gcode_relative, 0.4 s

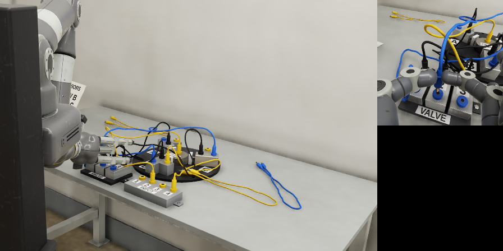R 551 -22 108, 93 -23 -28, -23 -97 2, 5, tips 0 -16 158, 30 94 177, 0 12 161, -30 95 177. Base. Camera -812 -457 636, 95 10 -30, 13 -99 6

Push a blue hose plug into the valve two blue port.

G91 G1 X-0.1 Y-0.3 Z-3.5 A0.1 B-0.3 C-0.2 S0.0
